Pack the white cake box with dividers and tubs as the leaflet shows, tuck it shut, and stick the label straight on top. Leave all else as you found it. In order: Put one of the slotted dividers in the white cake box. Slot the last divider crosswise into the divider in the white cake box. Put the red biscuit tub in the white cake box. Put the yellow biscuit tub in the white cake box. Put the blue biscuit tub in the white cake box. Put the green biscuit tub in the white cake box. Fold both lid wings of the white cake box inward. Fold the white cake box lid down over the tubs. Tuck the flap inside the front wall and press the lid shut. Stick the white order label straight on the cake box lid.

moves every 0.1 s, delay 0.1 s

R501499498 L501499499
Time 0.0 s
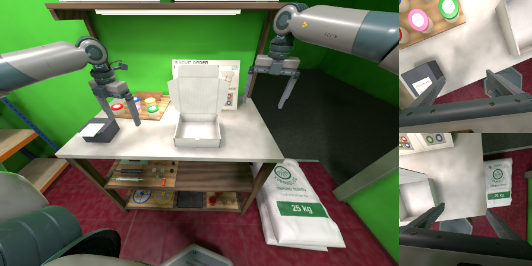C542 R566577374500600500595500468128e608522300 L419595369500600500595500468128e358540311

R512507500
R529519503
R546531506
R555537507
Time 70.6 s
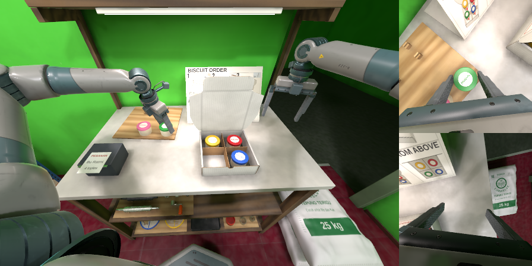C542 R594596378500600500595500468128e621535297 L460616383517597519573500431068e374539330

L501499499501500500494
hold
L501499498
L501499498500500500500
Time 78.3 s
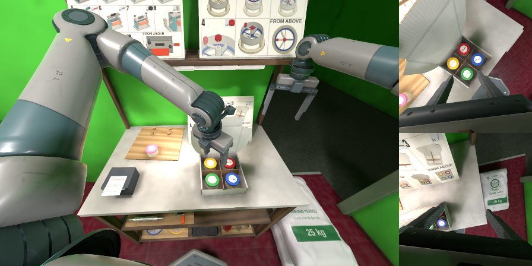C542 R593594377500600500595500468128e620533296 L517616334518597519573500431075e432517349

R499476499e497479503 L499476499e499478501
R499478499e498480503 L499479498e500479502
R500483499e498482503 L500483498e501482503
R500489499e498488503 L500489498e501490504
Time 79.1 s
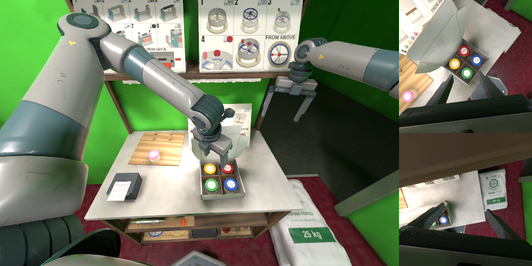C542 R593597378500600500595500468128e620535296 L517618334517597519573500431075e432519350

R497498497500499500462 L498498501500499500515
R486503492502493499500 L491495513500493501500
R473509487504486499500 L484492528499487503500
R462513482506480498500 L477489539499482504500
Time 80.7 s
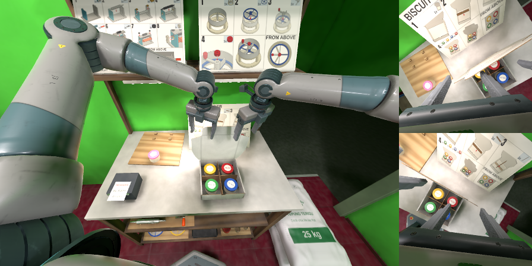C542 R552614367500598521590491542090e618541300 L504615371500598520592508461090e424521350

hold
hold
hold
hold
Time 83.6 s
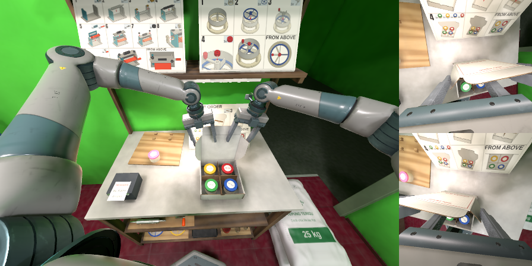C542 R547626367471596499596529498091e620557301 L509626367529596501595471507090e409537350

R492492496497506523500 L509491496498494476500
R493492496497506523500 L508491496498494477500
R493492496497505522500 L507491497498495478500
R496494497498504516500 L506493498499497484500
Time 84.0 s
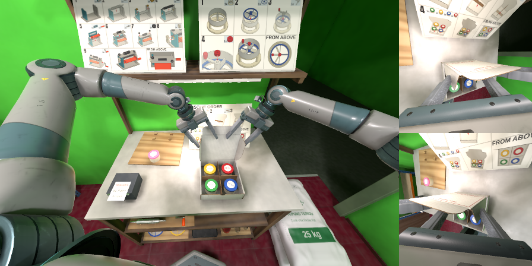C542 R545623366448585498585552491090e627566296 L511623366552585501584448514090e396544346

R499496497498503510500 L502495498499498489500
R508498495495503510500 L493497494496497490500
R517498492492505514520 L484498491492495486520
R525498490488507518500 L476499488489493482500
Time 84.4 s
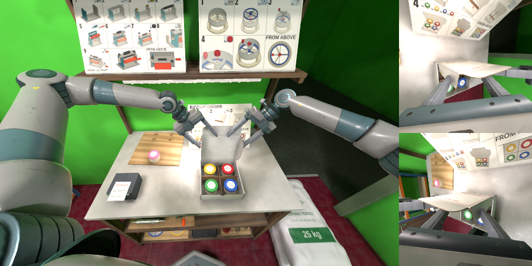C542 R546622365437578497577562485098e630571292 L510622365563578500576438519091e387550342

R528498489487507520500 L473499487489492479500
R529498490487507520500 L473499487489492479500
R529498490487507520500 L472498487488493479500
R529498490487508520500 L472498488488493479500
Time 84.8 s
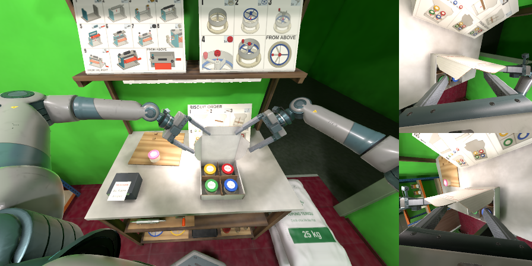C542 R555622362421561493560574469110e635580286 L501622361579561497558426534110e371561330

R529498491488507519500 L473497490489493480500
R521498493491505514500 L481498493492495485500
L489498496
hold
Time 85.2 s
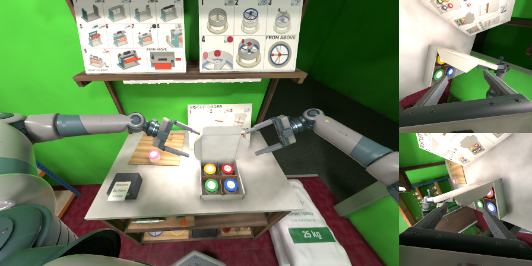C542 R563621361411545492544579457110e637587282 L494622359589545497541421545110e362570320

L500499499
hold
hold
hold
R500499498
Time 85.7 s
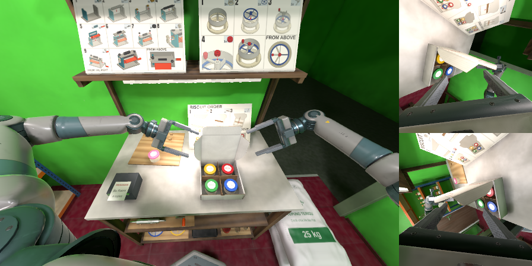C542 R563622360411545492544579457110e637587281 L494622359590544497541421546110e362570320

R500499497 L501499497
hold
hold
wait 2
R500499510e490497512 L500499510
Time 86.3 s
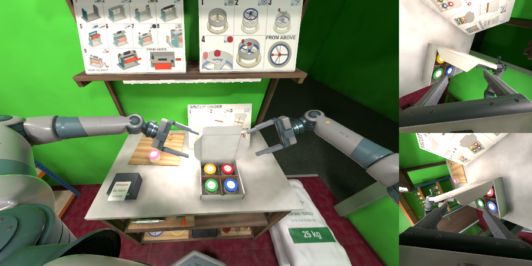C542 R563622360411545492544579457110e637587281 L494622358590544497541421546110e362570320

R498499520500501500500e483496520 L500499521
R495499527500502500500e478496525 L501499530500501500500
R492500525e478497524 L503499530
R487500515 L510499520
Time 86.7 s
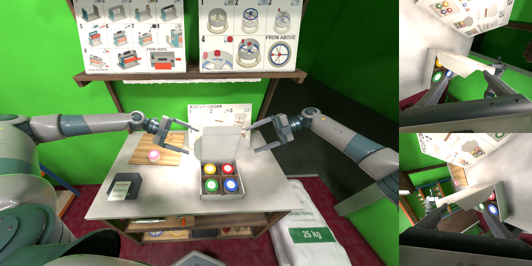C542 R562622367411545493543579456110e632586287 L494622367590544496541421545110e365571323

R483499503501501500500 L516498507501500501500
R482498493 L520498496502500501500
R482499488 L520498491e511496512
R482500487498500500500 L521501487499500500500e513498513
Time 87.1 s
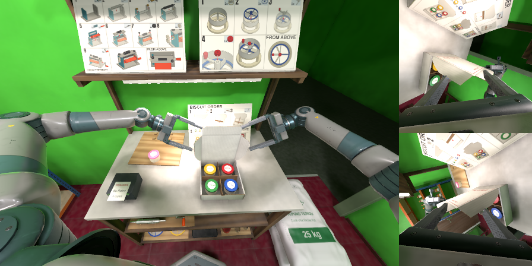C542 R556622368411545494543579456110e632586287 L499622368589545496542421544110e368571327

R481502487495500500500 L521502487496500500500
R479503487495500500500 L522503487494500500500
R479503486 L523503487
R480503483503500501500 L522502485501500500500
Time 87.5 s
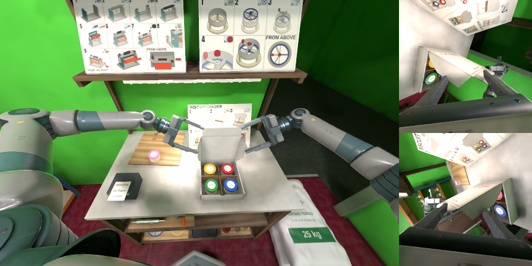C542 R549623364411545492543577452111e632587287 L506623364589545494542423548110e373570331

R484503479509500501500 L520503482508500500500
R489506475515500501500 L514506477515499500500
R495508471519500501500 L508509472519499500500
R498508474518500501500 L504508474518500500500
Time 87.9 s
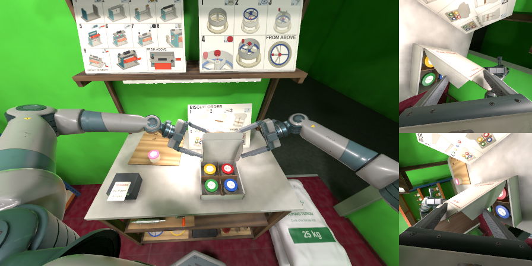C542 R545625357411545498543582463111e637591279 L511625358589546500542418538110e374567333

R500507479515500501500e516509476 L502505478514500500500
R500505484511500501500 L504503481511501499500
R501504487509500500500 L502503485509501500500
R501504487508500500500 L501503486509500500500e527460516
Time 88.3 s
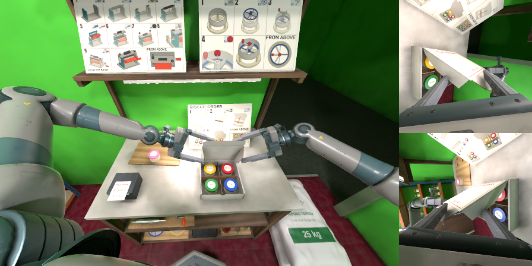C542 R545627351411545505542587476111e643593271 L512627351590544506541413526110e380552337

R501505486510499500500 L499505487510500501500e521474512
R500509482513499501500 L500509482513500501500e516493510
R500513477517500501500 L500514478517500501500e512510509
R500517474520500501500 L501519474521499501500e510524510
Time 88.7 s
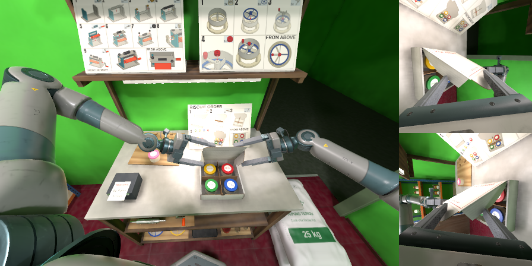C542 R545630346411544510542590488111e646596264 L512629346589543512542410513110e385546340

R500520472522500501500 L500522472523499501500e511532511
R500516478518500501500 L500517478518500501500e508528508
R500509486 L500510487
L500503495504500500500
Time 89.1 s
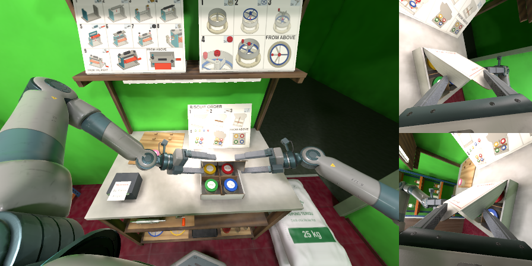C542 R545636339411540520542591507111e649602253 L511636340589541521543410495110e388555343

hold
L500499499
hold
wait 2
R499500499
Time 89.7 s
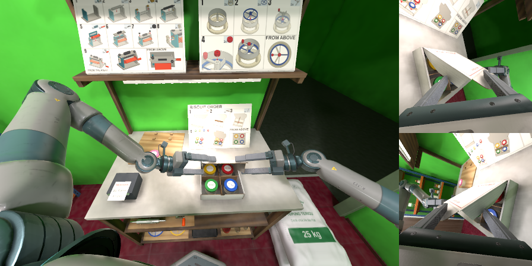C542 R545636339410540520542591507111e649602253 L511636339589541522543410494110e388556343

hold
L501499500
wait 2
L500499499
R499499499
R500502496 L499502495e497509498
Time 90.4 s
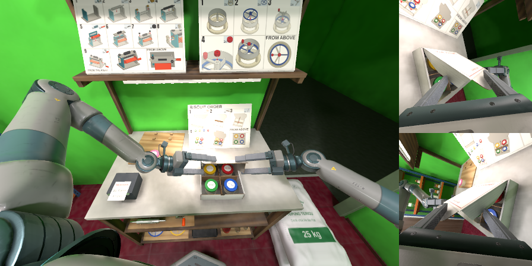C542 R545636339410540520542591507111e649602253 L511636339589541522543410494110e388555343

R503510488e500511489 L497510487e491522495
R507520479e500519479 L493519479e483536489
R513527473e501522471 L487526474e476545482
R517529473e500522468 L483528473e471548476
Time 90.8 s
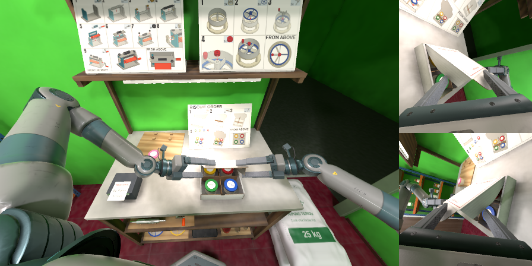C542 R547641334410540520542591507111e649606247 L510641334589541522543410494110e384564341

R518531475e496527467 L482530475e470547472
R515532478e489535468 L484531478e475544473
R510530481e484540471 L490529481e482539477
R505527485e481539476 L494526484e490533483
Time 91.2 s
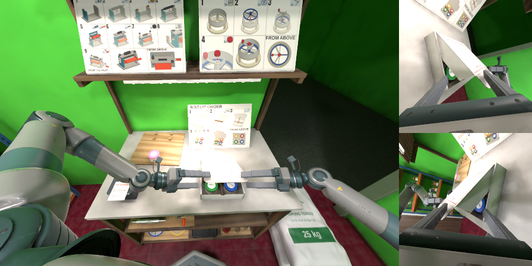C542 R552651327410540520542591507111e647616236 L505651327589540522543410494110e375579332

R502522488e482534481 L498522487500501500500e495527488
R502513489500500499515e487524485 L497513492e495516491
R502495488499500499500 L493496497
R502482487496501498500 L488481506500500500460
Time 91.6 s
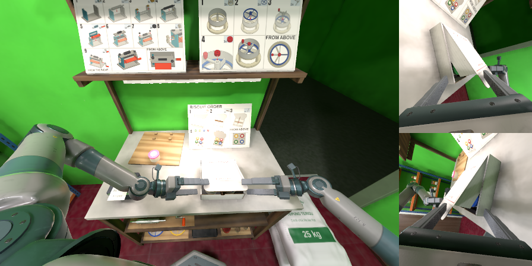C542 R553656323410540520542590507126e643625230 L503656324589540521542410494110e373585328

R501478488489502496500 L487473517499501502460
R498482490483503494500 L491476531498502504460
R495487492479503493500 L498487547496503506460
R494489493477504493500 L505497559495504508476
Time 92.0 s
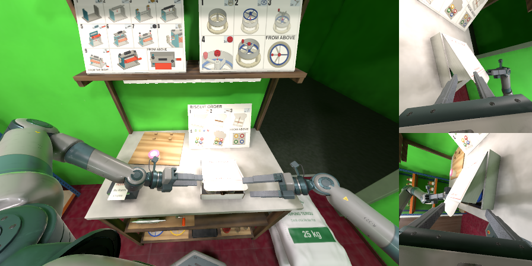C542 R553650320413548515547588492126e647619233 L500649333588544519546411495030e369575328

R493490493476504493500 L509503565494505509500
R493489492476504492500 L510504567494505509500
R493488491477504492500 L509505566494505509500
R493488491477504492500e501490519 L509505566494504510500e535483528
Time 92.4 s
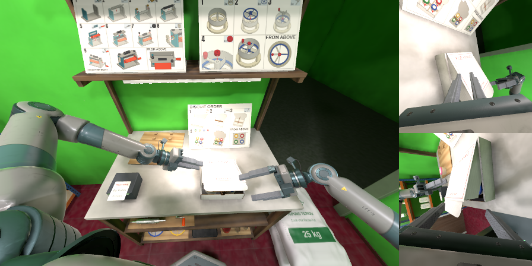C542 R550647318418557505553578466126e648613240 L503650354584553510554416498026e378566336

R493488491477504492500e497486530 L509505566494504510500e534494525
R493488491476503492500e495486533 L512509562495504510500e534507524
R492488492476503492500e495485535 L519515552496503509500e538516524
R492489492477503493500 L528520534497502506500e543519524
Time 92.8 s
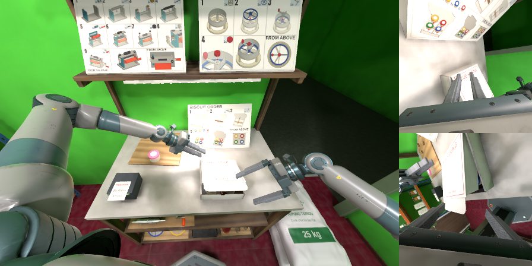C542 R548643315424564492557561445126e647609250 L507653375578562502562422500026e388566344

R491490493477504493500 L536523516
R490491493477504493500 L541525504
R484492496477506493500 L542526497
R476494500478507493500 L542526496
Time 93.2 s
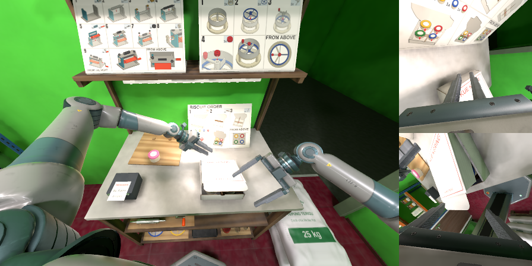C542 R545641313428566478558540428126e644606260 L520662379577564500564423500026e402572350

R466498506479510493500 L542527495
R458502511479511494500 L537523496
R453505514480512494500 L524515497
R452506515480513494500 L511506498
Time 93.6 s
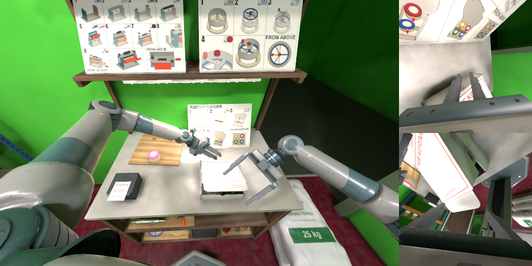C542 R532641316430565470551516415126e635607272 L532670377577564501564423500026e414578353

R451506515480513494500
R457505513482512494500
R471503508
hold
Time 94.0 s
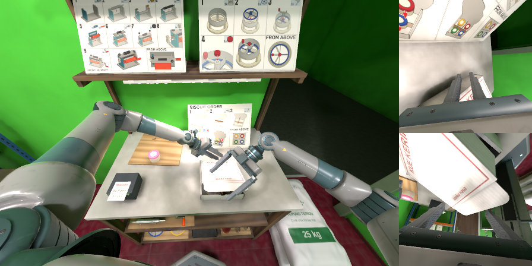C542 R518643321430563466539494408126e625608283 L533670377577564501564423500026e415578354

hold
hold
hold
hold
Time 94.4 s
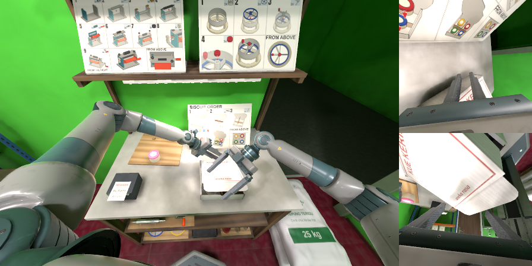C542 R517643321430563466538494408126e624608283 L533670378577564501564423500026e415578354

hold
hold
L500499499
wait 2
R500502503 L500500496
R500504506500501500500 L500501492
R501507508502501500500 L501501489
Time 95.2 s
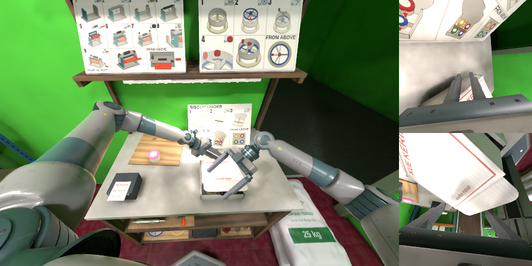C542 R517644322430563466538494408126e624609284 L533671377577564501564423500026e415578354

R501509508505502500500 L501501488
R502511506509503499500
R502513505513504499500 L501500494
R503515505515505498500
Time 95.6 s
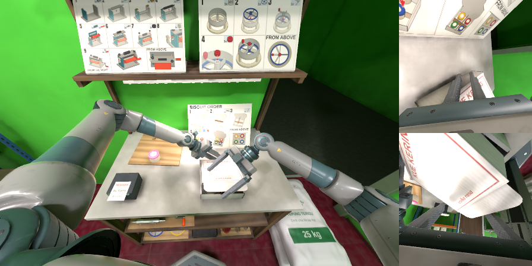C542 R518647324429565473536500407127e625610282 L533671375577564501564423500026e415577354

R503516508517506498500
R504517510517507499500
R504518512516508499500e512507481
R505518513513511500500e511508481
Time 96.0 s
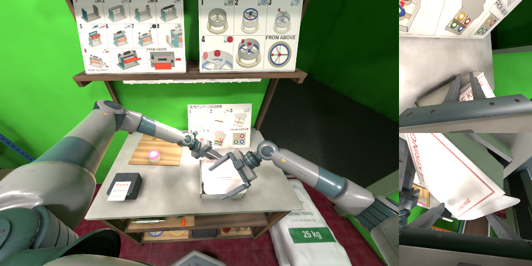C542 R519653327429570491528516405126e629612276 L533671375577564501564423500025e415577354

R506516516509513500500
R507514517505515501500
R508511517501515501500
R508509517499515502500
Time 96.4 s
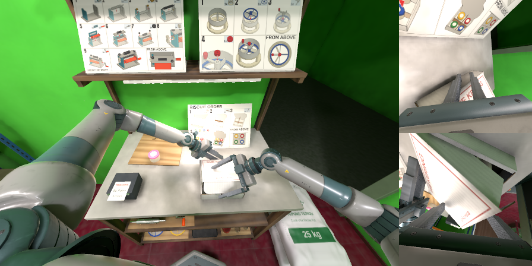C542 R521658333429570507513523404126e632614270 L533671374577564501564423500026e415577354

R508509516496514502500
R506509512493510501500
R504509507489506500500
R502510503486503499500
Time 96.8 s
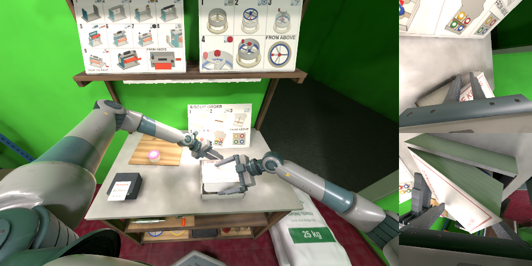C542 R523660337428569512501519402127e632616269 L533671375577564501564423500026e416577354

R501509499486501499500
R500506498489500499500
hold
hold
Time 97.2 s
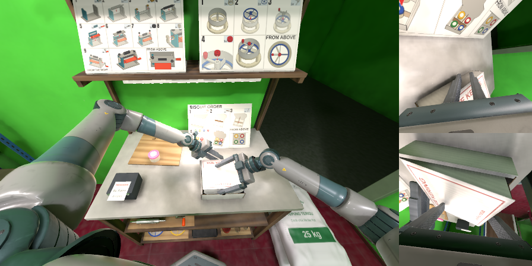C542 R523662338429570505500508400127e629615272 L533671374577564501564423500026e416577354

hold
R500501496500500500500
R500499496503500500500
hold
R499499497
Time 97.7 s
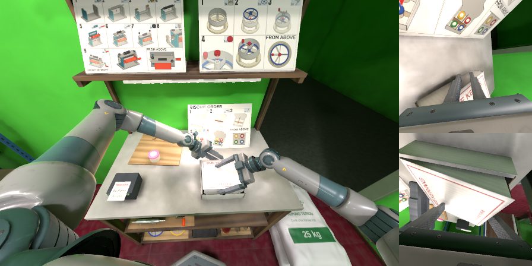C542 R523662337429570507500510401126e630616271 L533671374577564501564423500026e416577354

R499498495501500500500
R499498493
R500498490502500500500
R500498489503500500500
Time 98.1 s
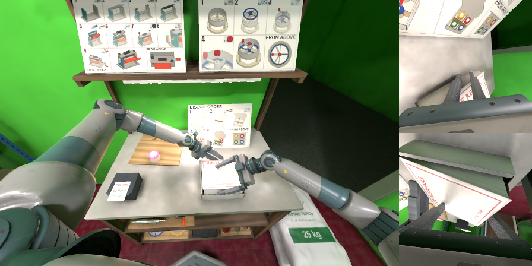C542 R523662336429570508500511401126e631616270 L533671374577564501564423500026e416577354

R500498485503500500500
R500497482504500500500
R500497479504500500500
R500497479504499500500
